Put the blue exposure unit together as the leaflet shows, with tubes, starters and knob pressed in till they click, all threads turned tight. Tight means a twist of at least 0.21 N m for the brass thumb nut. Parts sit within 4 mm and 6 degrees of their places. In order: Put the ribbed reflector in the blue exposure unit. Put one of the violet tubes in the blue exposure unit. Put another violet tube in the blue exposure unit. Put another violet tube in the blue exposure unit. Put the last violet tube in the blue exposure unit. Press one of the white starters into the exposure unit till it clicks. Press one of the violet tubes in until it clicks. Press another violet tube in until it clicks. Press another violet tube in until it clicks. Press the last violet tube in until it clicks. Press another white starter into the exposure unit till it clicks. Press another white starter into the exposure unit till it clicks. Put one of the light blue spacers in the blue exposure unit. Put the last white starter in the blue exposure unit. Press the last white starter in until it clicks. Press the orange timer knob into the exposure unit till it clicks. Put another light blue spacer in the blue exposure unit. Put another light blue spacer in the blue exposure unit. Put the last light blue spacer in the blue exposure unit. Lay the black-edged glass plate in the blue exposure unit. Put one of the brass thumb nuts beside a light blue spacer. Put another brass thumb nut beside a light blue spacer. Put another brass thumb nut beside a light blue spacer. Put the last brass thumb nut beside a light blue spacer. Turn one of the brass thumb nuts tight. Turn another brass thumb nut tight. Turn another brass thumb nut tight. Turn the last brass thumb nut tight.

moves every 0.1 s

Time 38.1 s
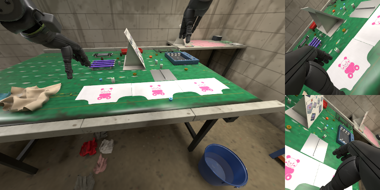C538 R537514355500600500511500599080t513490603i518589604m503590605r489590602l476588586e570491268 L444534331500600500489500401081t513510603i518411604m503410605r489410602l476412586e386515263 E507539

R501499499 L501499499
E492500
E472501
E442501
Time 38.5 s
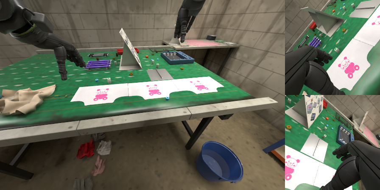C539 R529514358500600500505500600080t513490603i518589604m503590605r489590602l476588586e568491273 L438534327500600500495500400081t513510603i518411604m503410605r489410602l476412586e384515255 E503539

E410502
E382502
E361502
E349503
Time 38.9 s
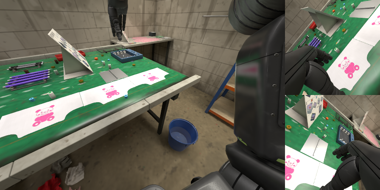C539 R464513356500600500455500589080t513490603i518589604m503590605r489590602l476588586e539491301 L399534285500600500545500411081t513510603i518411604m503410605r489410602l476412586e387515196 E474539

E347503
E355503
E372502
E398502
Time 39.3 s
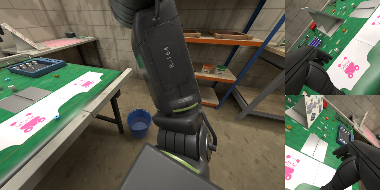C540 R399513313500600500412500547080t513490603i518589604m503590605r489590602l476588586e492491311 L387534217500600500588500453081t513510603i518411604m503410605r489410602l476412586e429515138 E438540

E430501
hold
hold
hold
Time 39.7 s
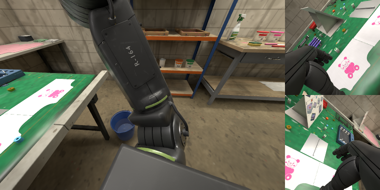C540 R386513293500600500405500530080t513490603i518589604m503590605r489590602l476588586e477491309 L392534197500600500595500470081t513510603i518411604m503410605r489410602l476412586e447515127 E428540

hold
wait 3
E506500
E524501
E553502
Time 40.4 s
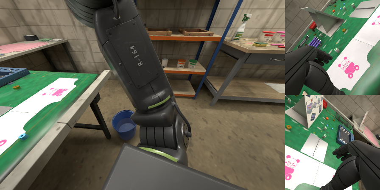C540 R389513299500600500406500535080t513490603i518589604m503590605r489590602l476588586e481491310 L390534203500600500594500465081t513510603i518411604m503410605r489410602l476412586e442515130 E431540

E586502
E615503
E637504
E648504
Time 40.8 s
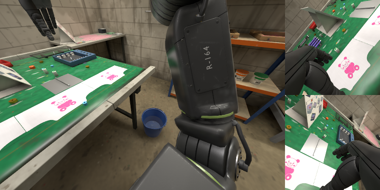C541 R435513344500600500435500576080t513490603i518589604m503590605r489590602l476588586e521491309 L389534259500600500566500424081t513510603i518411604m503410605r489410602l476412586e400515170 E460541

E648504
E637504
E616503
E586502
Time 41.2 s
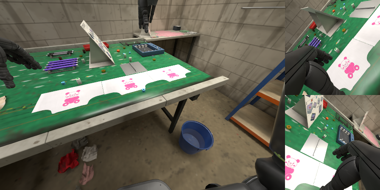C542 R506513361500600500487500599080t513490603i518589604m503590605r489590602l476588586e559490285 L422533315500600500514500401081t513510603i518411604m503410605r489410602l476412586e382514235 E493542

E551501
hold
hold
hold
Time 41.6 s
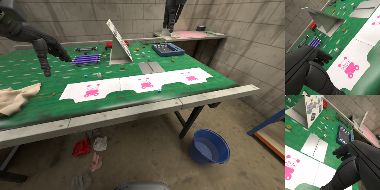C542 R522513360500600500499500600080t513490603i518589604m503590605r489590602l476588586e565490277 L433533324500600500501500400081t513510603i518411604m503410605r489410602l476412586e383514250 E500542

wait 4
Lr500501500
Li501500500m501500500r500517501l501507503
Li502500500r501544490l503531505
Lm502500500r502554465l506551489
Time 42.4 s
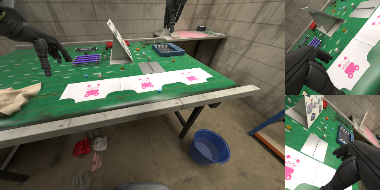C542 R522513360500600500499500600080t513490603i518589604m503590605r489590602l476588586e565490277 L433533324500600500501500400081t513510603i519411604m504410605r490440600l478431591e383514250 E500542

Lr502539456l505547465
Ll503525460
Ll501506475
hold
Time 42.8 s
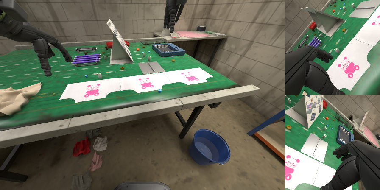C542 R522513360500600500499500600080t513490603i518589604m503590605r489590602l476588586e565490277 L433533324500600500501500400081t513511603i520411604m505410605r492467559l482468552e383514250 E500542

Lr500499496l501500497
Rr500499500
Ri501500500m501500500r500483501l501493503 Ll500499498
Ri502500500r501456489l503469505
Rm502500500r502446464l506449489
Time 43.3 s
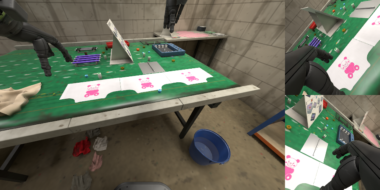C542 R522513360500600500499500600080t513490603i519589604m504590605r490571603l477578590e565490277 L433533324500600500501500400081t513511603i520411604m505410605r492466556l482467550e383514250 E500542

Rr502462455l505453465
Rr501486464l504475460
Rl501495476
Rr500500496l500500493
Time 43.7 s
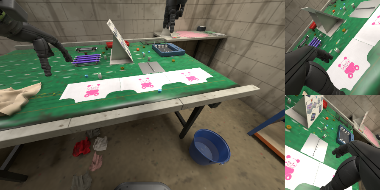C542 R523513360500600500499500600080t513489603i520589604m505590605r491534557l482532553e565490277 L433533324500600500501500400081t513511603i520411604m505410605r492466556l482467550e383514250 E500542

Rr500500498l500500498
R501496499e500497501 L501496499e500496500
R501490499e500491501 L501490499e500490500
R501482498l500500499e500483501 L501482499e500482501
